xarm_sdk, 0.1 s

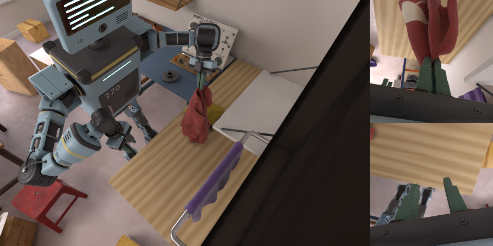R 377 -203 1072, 14 16 -98, 34 -93 -11, 40. L 483 173 1196, 18 -41 -89, 98 9 16, 3. Base. Camera 862 -385 1854, -38 44 -81, 79 61 -4
right.set_servo_cartesian([377.0, -202.8, 1071.8, -173.7, -10.8, 19.1])
right.set_gripper_position(306)
left.set_servo_cartesian([483.1, 173.4, 1195.8, 169.9, 24.9, 90.9])
left.set_gripper_position(25)
base.move(0.0, 0.0, 0.0)

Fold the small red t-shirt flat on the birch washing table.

right.set_servo_cartesian([376.9, -202.8, 1072.2, -173.7, -10.8, 19.1])
left.set_servo_cartesian([483.0, 173.5, 1196.6, 169.9, 24.9, 91.0])
left.set_gripper_position(7)
base.move(0.1, 0.0, 0.0)
